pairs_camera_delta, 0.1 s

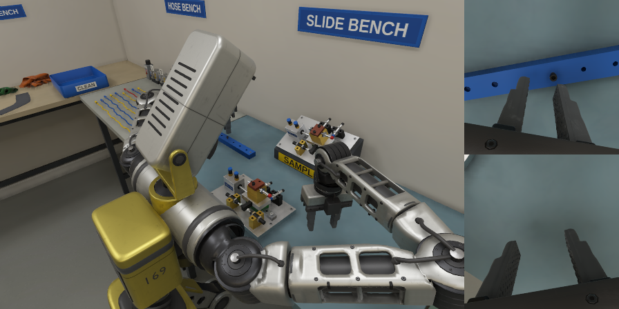R 232 179 739, 6 83 56, 99 -12 6, 50. L -20 -110 1212, 7 83 55, -26 -52 82, 28. Base. Camera 659, -6 -83 -55

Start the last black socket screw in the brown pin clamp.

L: position x=-1 y=+10 z=+23 rotation rx=-0.1 ry=-7.2 rz=-4.5 | base forward=+0 left=+0 turn_left=+0.0
